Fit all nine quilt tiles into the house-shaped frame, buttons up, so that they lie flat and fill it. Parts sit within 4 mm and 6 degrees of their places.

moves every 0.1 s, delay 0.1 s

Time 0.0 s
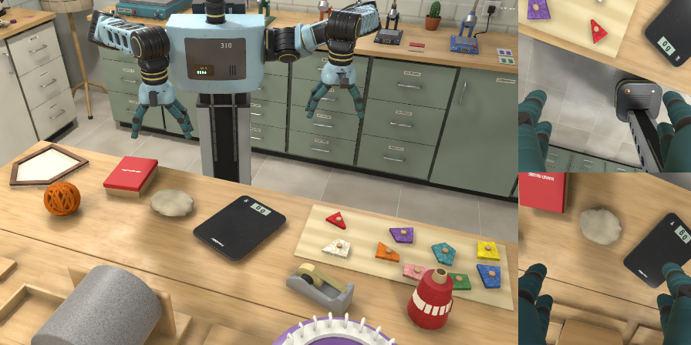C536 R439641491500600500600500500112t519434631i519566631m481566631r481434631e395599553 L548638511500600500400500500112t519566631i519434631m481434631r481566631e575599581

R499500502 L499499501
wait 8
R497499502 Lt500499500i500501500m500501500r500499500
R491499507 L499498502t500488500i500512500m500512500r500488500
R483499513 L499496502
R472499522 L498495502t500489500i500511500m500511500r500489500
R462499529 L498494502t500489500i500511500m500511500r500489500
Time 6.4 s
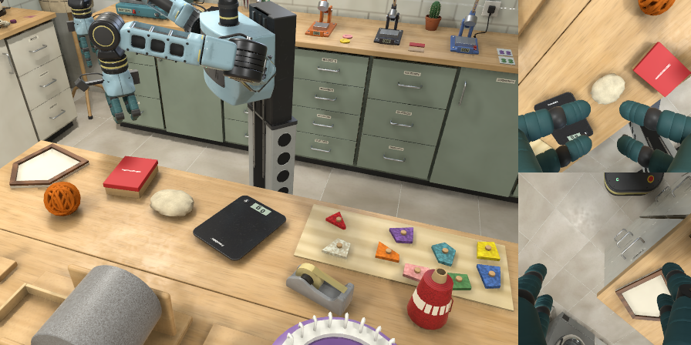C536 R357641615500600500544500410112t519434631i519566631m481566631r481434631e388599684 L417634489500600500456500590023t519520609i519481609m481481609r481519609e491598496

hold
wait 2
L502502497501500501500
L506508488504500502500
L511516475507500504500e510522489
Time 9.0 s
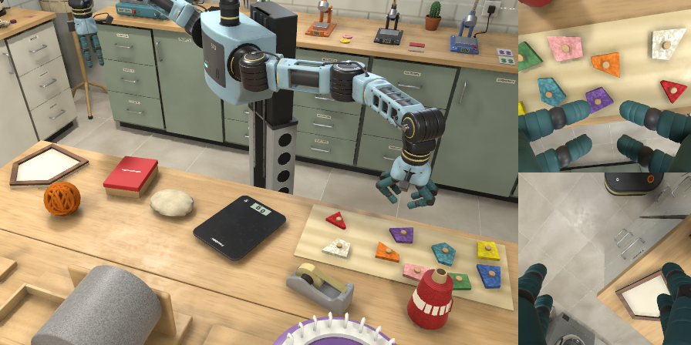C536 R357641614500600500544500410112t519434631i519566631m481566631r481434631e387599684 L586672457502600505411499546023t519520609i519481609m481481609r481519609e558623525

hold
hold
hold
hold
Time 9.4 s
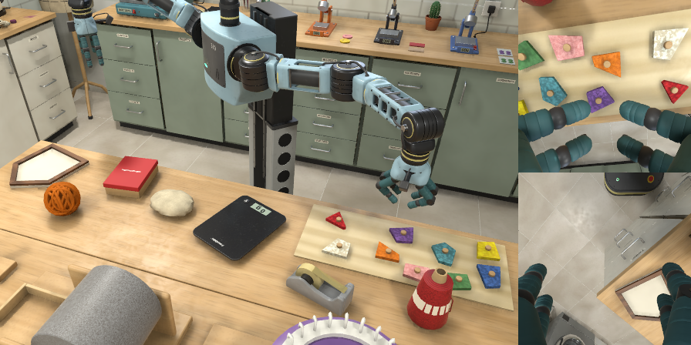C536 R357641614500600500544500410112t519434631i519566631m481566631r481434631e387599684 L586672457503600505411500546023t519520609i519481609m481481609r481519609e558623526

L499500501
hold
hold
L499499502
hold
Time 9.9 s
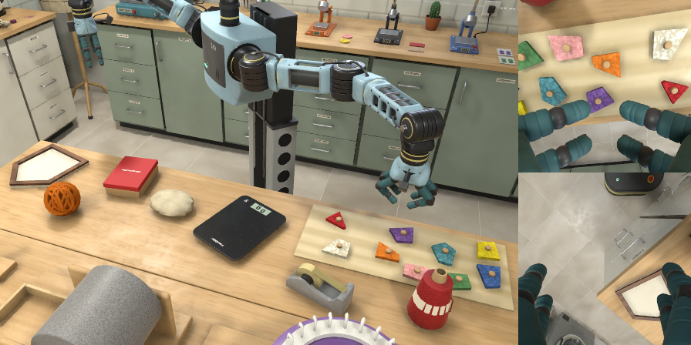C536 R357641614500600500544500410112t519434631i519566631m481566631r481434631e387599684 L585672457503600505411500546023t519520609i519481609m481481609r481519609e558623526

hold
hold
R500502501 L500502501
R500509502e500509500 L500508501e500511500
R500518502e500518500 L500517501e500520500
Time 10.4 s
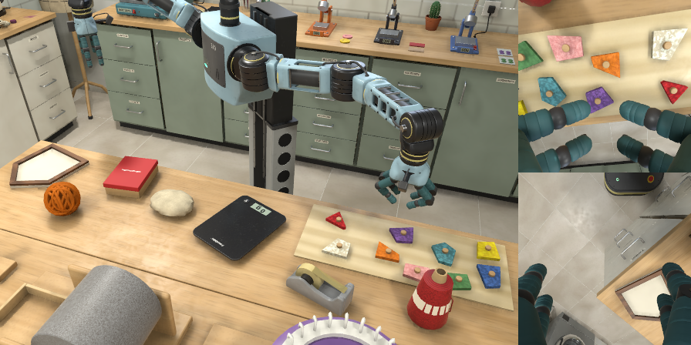C536 R357641614500600500544500410112t519434631i519566631m481566631r481434631e387600684 L585672457503600505411500546023t519520609i519481609m481481609r481519609e558624526

R500527502e500526501 L500526501e500528500
R500532501e499529501 L500532501e501530501
R500530501e499528501 L500529501e501528501
R501526502e500525500 L500525502e500525501
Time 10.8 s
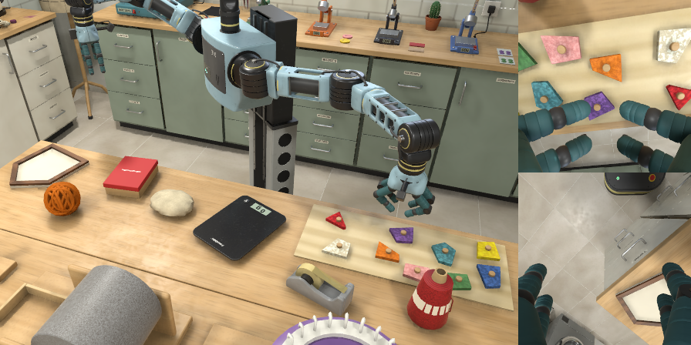C536 R357650614500600500544500410112t519434631i519566631m481566631r481434631e387609684 L585681457503600505411500546023t519520609i519481609m481481609r481519609e558634526

R500524502e501525500 L501523502e500524501
R500521502e501525499 L501520502e500524500
R500514501e501518499 L501513501e499518499
hold
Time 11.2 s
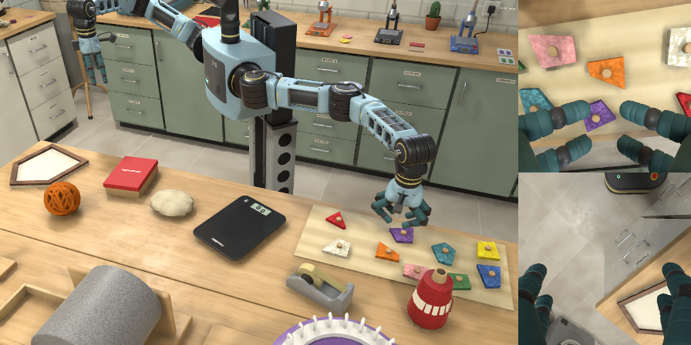C536 R357658615500600500544500410112t519434631i519566631m481566631r481434631e387617684 L585689457503600505411500546023t519520609i519481609m481481609r481519609e558641526

hold
hold
L500505502499502500500
L499511501499504500500
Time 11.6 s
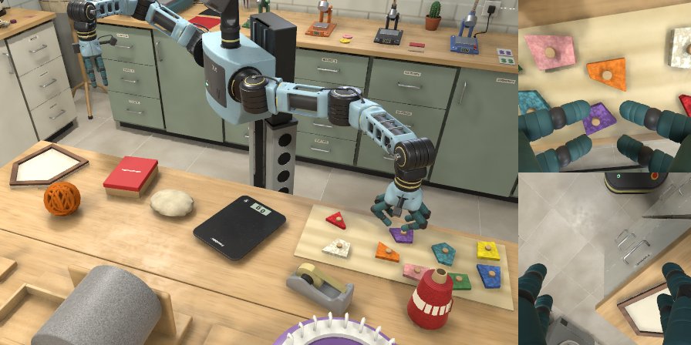C536 R357659614500600500544500410112t519434631i519566631m481566631r481434631e387617684 L585690457503600505411500546023t519520609i519481609m481481609r481519609e558642526

L498520501500507500500
L498526500500509500500
L499529500500509500500
L500527501500508501500
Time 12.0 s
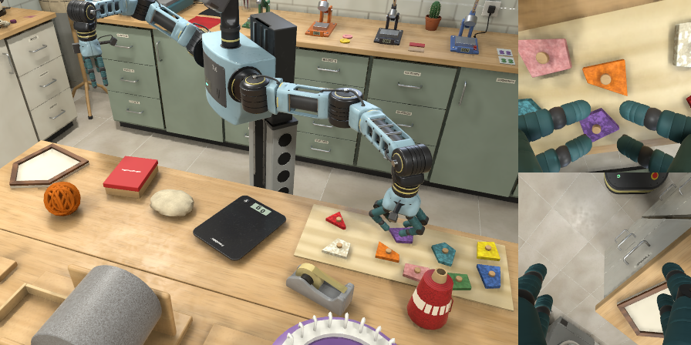C536 R357659614500600500544500410112t519434631i519566631m481566631r481434631e387617683 L585697457503600505415500553023t519520609i519481609m481481609r481519609e559645527

L500521501
L500513501499503500500
L500507501
hold
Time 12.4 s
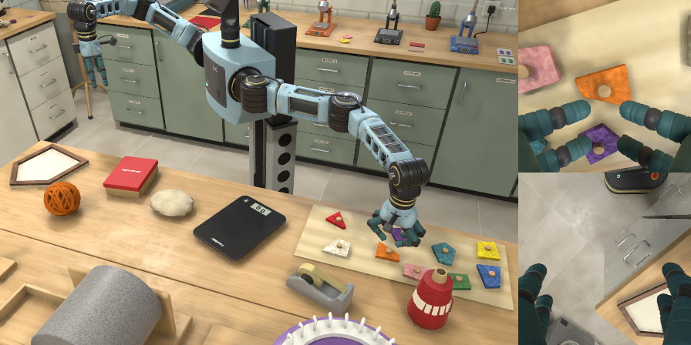C536 R357659614500600500544500410112t519434631i519566631m481566631r481434631e387617684 L585704456503600504419500558023t519520609i519481609m481481609r481519609e559648527

hold
hold
L500505501
L500511501
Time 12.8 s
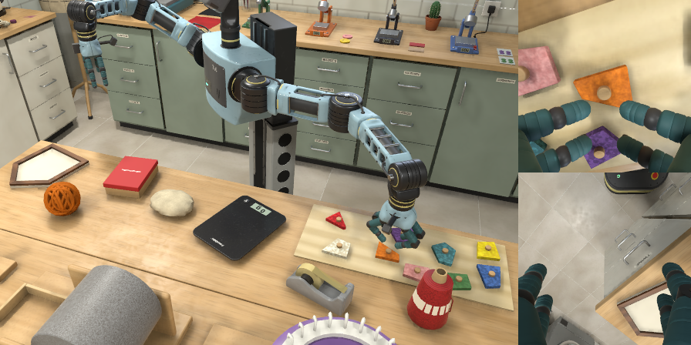C536 R357659614500600500544500410112t519434631i519566631m481566631r481434631e387617683 L585705456503600504419500558023t519520609i519481609m481481609r481519609e559648527

L500515501
L501515501
L501513501
L500511501
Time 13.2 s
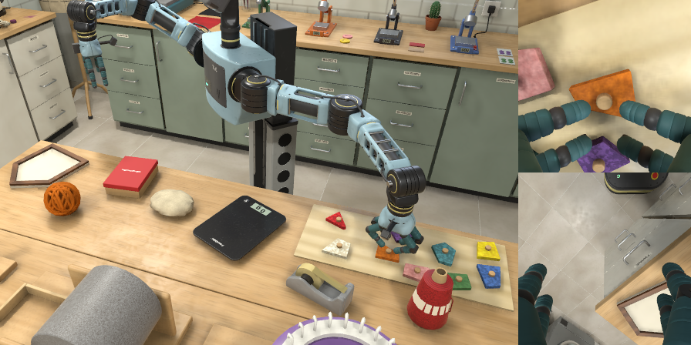C536 R357659614500600500544500410112t519434631i519566631m481566631r481434631e387617683 L585710456503600504419500558023t519520609i519481609m481481609r481519609e559650527

hold
L500503501
hold
Li500499501
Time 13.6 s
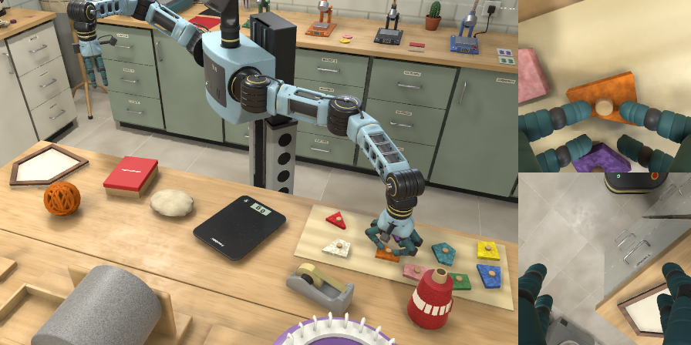C536 R357659615500600500544500410112t519434631i519566631m481566631r481434631e387617684 L585711456503600503419500558022t519519608i519481608m481481609r481519609e559650526

hold
R501499501 Lt500501501
Lt500496501i500504501m500505500r500495500
hold
Lt500496501i500504501m500505500r500495500
Lt500496501i500505501m500505500r500495500
Lt500496501m500505500r500495500
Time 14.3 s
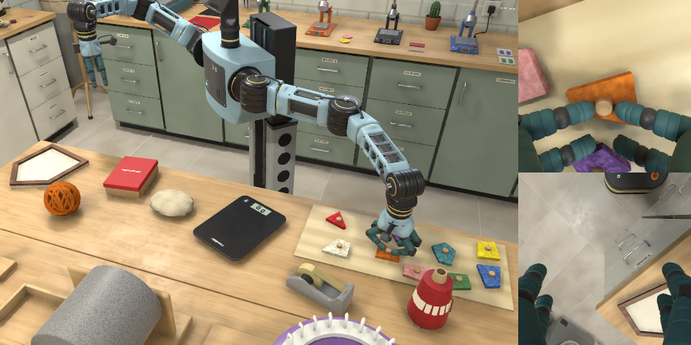C536 R357659615500600500544500410112t519434631i519566631m481566631r481434631e387617684 L585711456503600503419500558014t519515609i519485609m481486609r481515609e559650527

Lt500495501i500499501m500505500r500495500
Lt500501500m500505500r500495500
Lm500505500r500495500
L501502501501500500500t500502500m500505500r500495500
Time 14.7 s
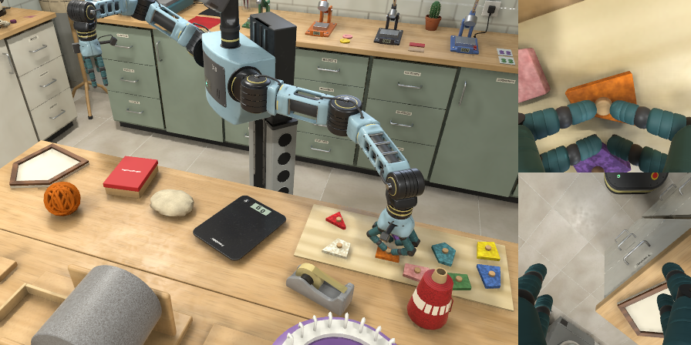C536 R357659615500600500544500410112t519434631i519566631m481566631r481434631e387617684 L585711456503600503419501558011t519512609i519485609m481491609r481509609e559650527

Lt500498500i500501500m500501499r500499499
Lt500496499i500503499m500502497r500498497
hold
hold
hold
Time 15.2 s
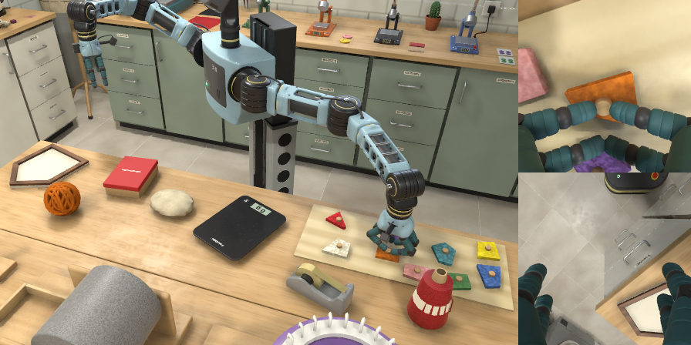C536 R357659615500600500544500410112t519434631i519566631m481566631r481434631e387617684 L585711457503600504419500558009t519511608i519486608m481493608r481507608e559650526

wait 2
L501497500
L500489500
L498476501500499500500e501492501
L495461502500498500500i500504498m500502499r500498499e502488502
L480454504500493500500e503484510
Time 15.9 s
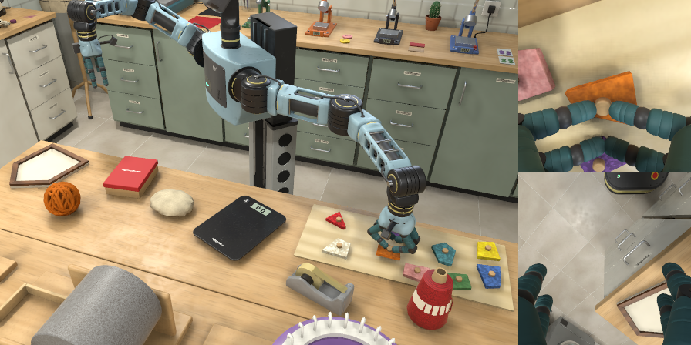C536 R357659614500600500544500410112t519434631i519566631m481566631r481434631e387617684 L584705456503600504418500558009t519511608i519486609m481494608r481507608e559648527

L456455507500484500500e506484515
L433466511500475500500e508490520
L416479516501469501500e507493519
L409491521501466501500e505497514
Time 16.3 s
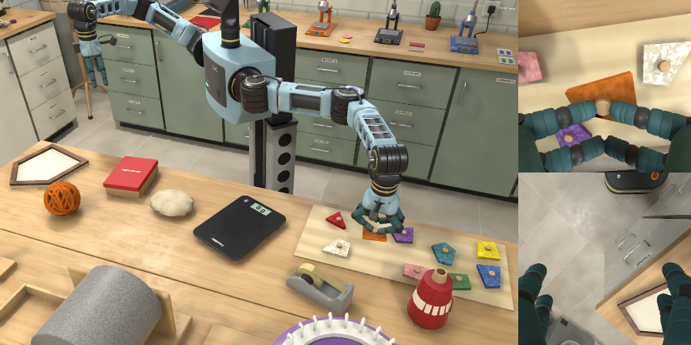C536 R357659615500600500544500410112t519434631i519566631m481566631r481434631e387617684 L566693459503600504407501537009t519511608i519486609m481494608r481506608e561644533

L407497524501465501500e503500509
L407498527501464502500e502503505
L407498529500464502500e499501497
L408499531501464502500e497501491
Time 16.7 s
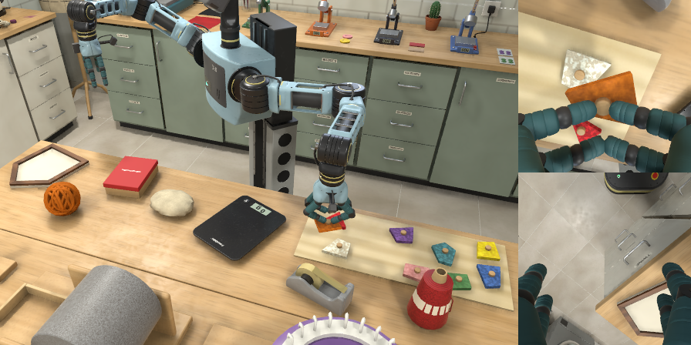C536 R357659615500600500544500410112t519434631i519566631m481566631r481434631e387617684 L535692466501600504400501498009t519511608i519486609m481494608r481506608e562644535

L408499532501464502500e493500482
L409499533501463502500e490499476
L410499534501463502500e486498469
L411500535501463502500e480497462
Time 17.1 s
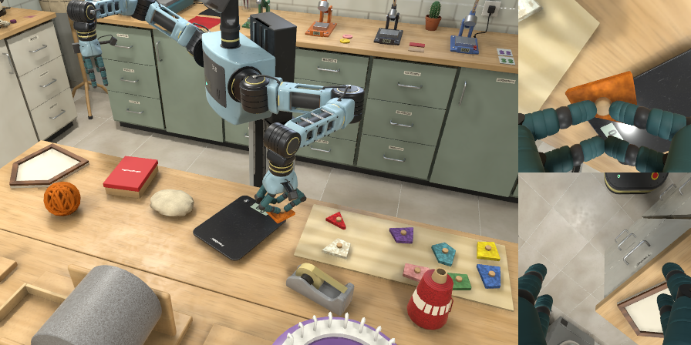C536 R357659615500600500544500410112t519434631i519566631m481566631r481434631e387617684 L505692476499600504410501457009t519511608i519486609m481494608r481506608e559643528

L412499536501464502500e473498455
L413500536500464502500e464502449
L414499536500464501500
L414499536500464502500
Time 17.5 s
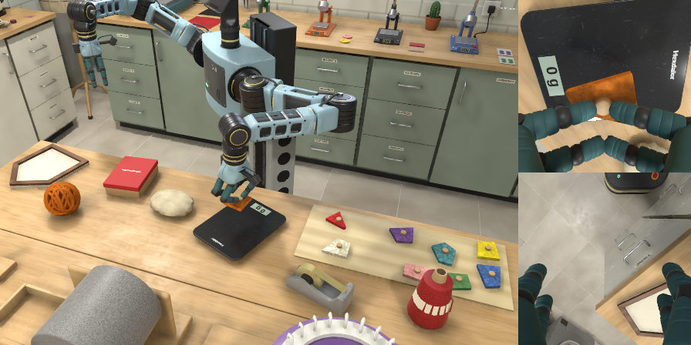C536 R357659615500600500544500410112t519434631i519566631m481566631r481434631e387617684 L475692488497600503434500424009t519511608i519486609m481494608r481506608e549643512

L414499536501464502500
L415500537501464502500
L416500538501463502500
L417499538500463501500
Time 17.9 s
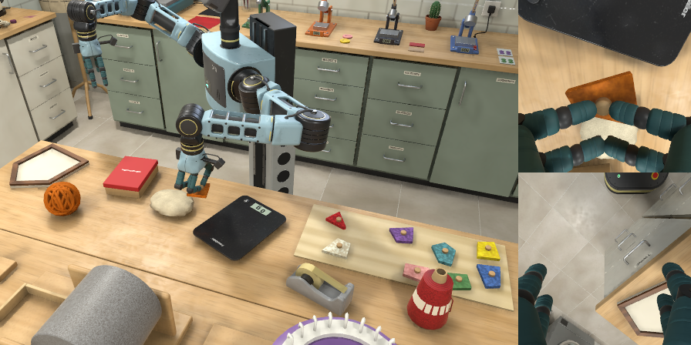C536 R357659615500600500544500410112t519434631i519566631m481566631r481434631e387617684 L447692499496600501470500404009t519511608i519486609m481494608r481506608e525647494

L418499538500464502500e408515476
L419499539500464502500
L420499538500464502500
L423499537500465501500
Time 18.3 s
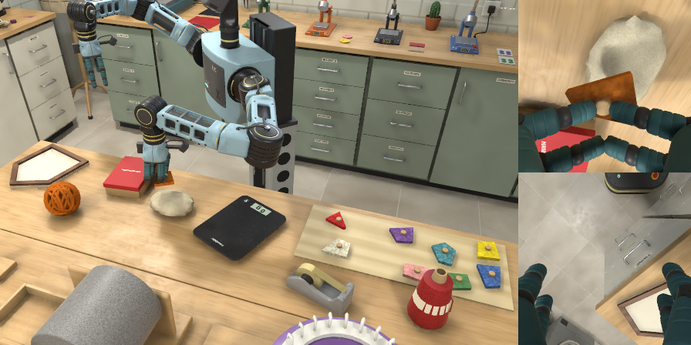C536 R357659615500600500544500410112t519434631i519566631m481566631r481434631e388617684 L420692511496600500512500401009t519511608i519486609m481494608r481506608e494651488

L428499535500467501500
L437499531499471501500
L448499526499476502500
L461499520499481502500
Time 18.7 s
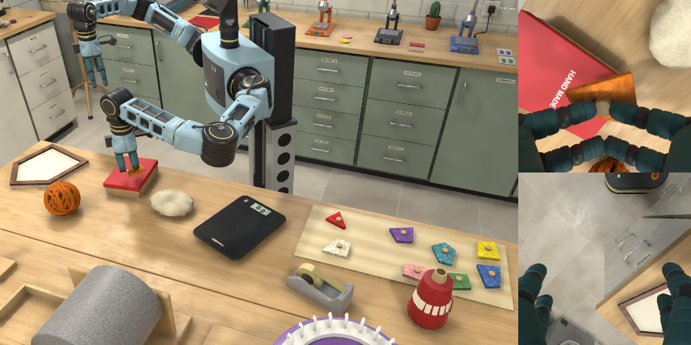C536 R357659615500600500544500410112t519434631i519566631m481566631r481434631e388617684 L398692521497600498545500411009t519511608i519486609m481494608r481506608e470652494

L474499514499487502500
L485499508500492502500
L493499504
hold
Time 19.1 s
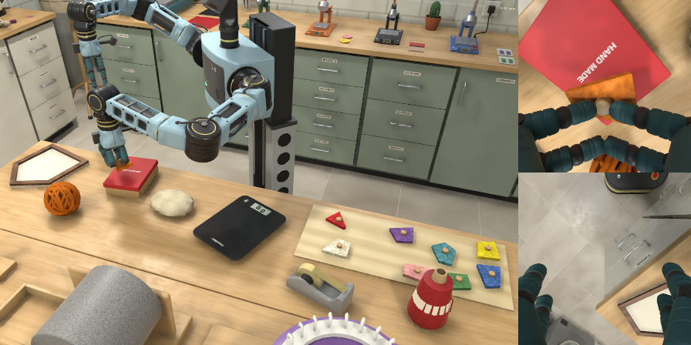C536 R357659615500600500544500410112t519434631i519566631m481566631r481434631e388617684 L391692524496600497555500417009t519511608i519486609m481494608r481506608e463652498

hold
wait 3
L502500500
hold
hold
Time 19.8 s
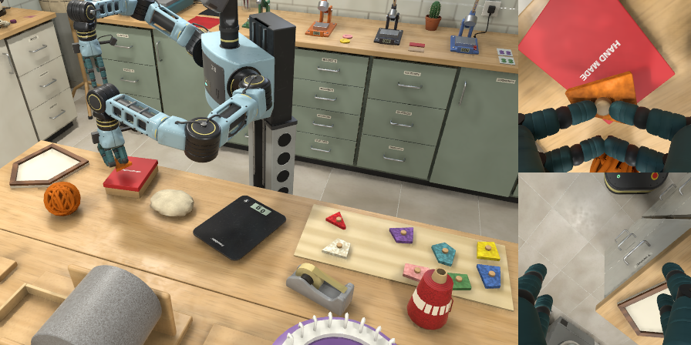C536 R357659615500600500544500410112t519434631i519566631m481566631r481434631e388617684 L391692524495600497555500417009t519511608i519486609m481494608r481506608e463652497

hold
L501499500
B505495500
B513486500
L499500501 B521477500
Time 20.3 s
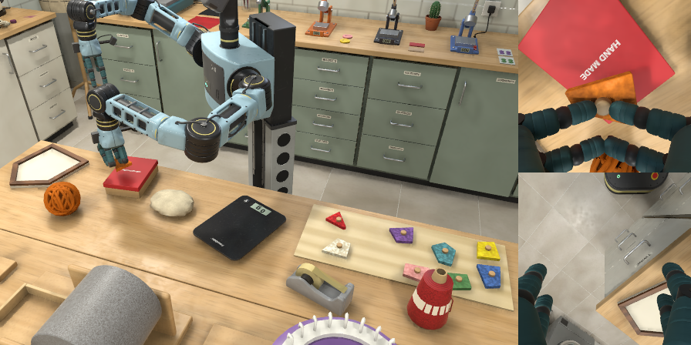C536 R355658615500600500544501410112t519434631i519566631m481566631r481434631e384617685 L389692525495600498555501417009t519511608i519486609m481494608r481506608e460652499

B529468501
Lt500498499i500505497 B536461501
B541456501
B543454501
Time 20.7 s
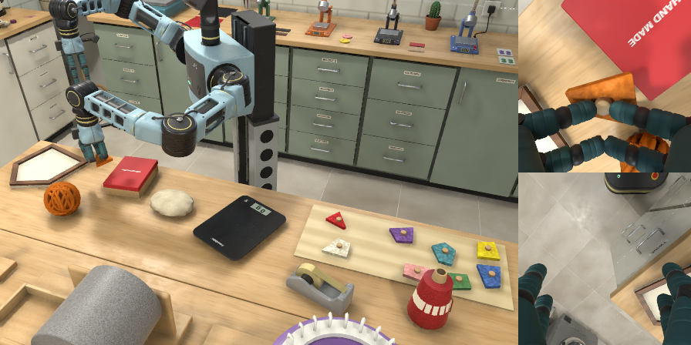C536 R334659623500600500544500410112t519434631i519566631m481566631r481434631e364617692 L368692533495600497555500417009t519511608i519486609m481494608r481506608e440652506

B544453501
B542454501
B539458501
B533464501
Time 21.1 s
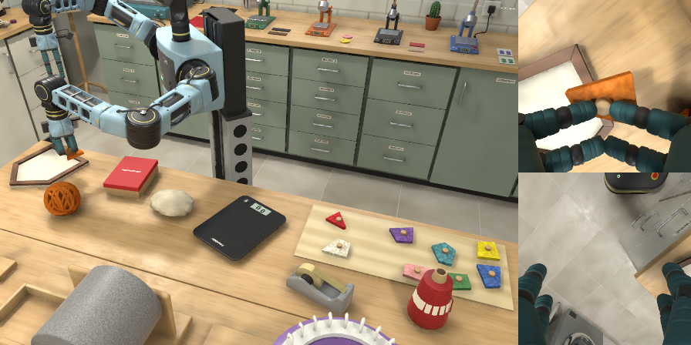C536 R309660632500600500545500411112t519434631i519566631m481566631r481434631e340617701 L343692542495600497556500417009t519511609i519486609m481494608r481506608e416652515

L503499499500500500500 B526472501
B518481501
B509490500
hold
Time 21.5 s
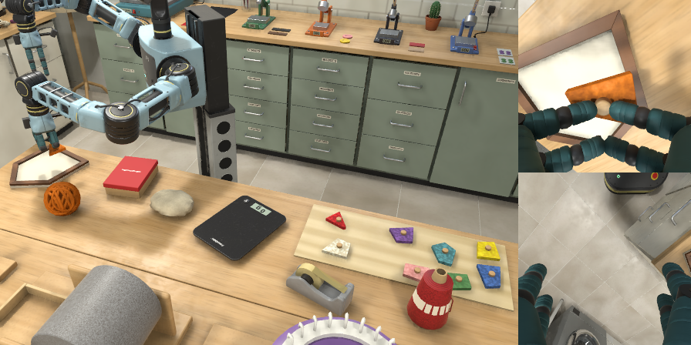C536 R298660636501600500545500411112t519434631i519566631m481566631r481434631e328617706 L332692546496600497556500417009t519511609i519486609m481494608r481506608e405652519

hold
hold
hold
hold
